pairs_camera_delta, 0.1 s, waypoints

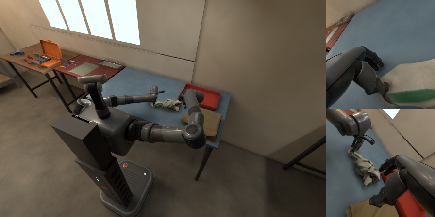R 158 -40 1145, -7 59 81, -32 -78 54, 72, tips 17 3 123, 28 91 124, 6 91 124, -17 91 121. L -104 -65 1410, 3 77 64, 44 56 -70, 45, tips 17 -16 123, 26 -77 124, 6 -77 125, -15 -77 121. Base. Camera 965, 1 -71 -70

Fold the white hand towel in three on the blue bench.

R: position x=+0 y=+0 z=-1 rotation rx=-0.2 ry=+0.2 rz=+0.1 grip=+1 thumb thumb_x=+0 thumb_y=+0 thumb_z=+0 index index_x=+0 index_y=+0 index_z=+0 middle middle_x=+0 middle_y=+0 middle_z=+0 ring ring_x=+0 ring_y=+0 ring_z=+0 | L: position x=+0 y=+4 z=+4 rotation rx=+0.2 ry=+0.1 rz=+0.1 grip=-1 thumb thumb_x=-1 thumb_y=+0 thumb_z=+0 index index_x=+0 index_y=+1 index_z=+0 middle middle_x=+0 middle_y=+0 middle_z=+0 ring ring_x=-1 ring_y=+0 ring_z=+0 | base forward=+0 left=+0 turn_left=+0.0
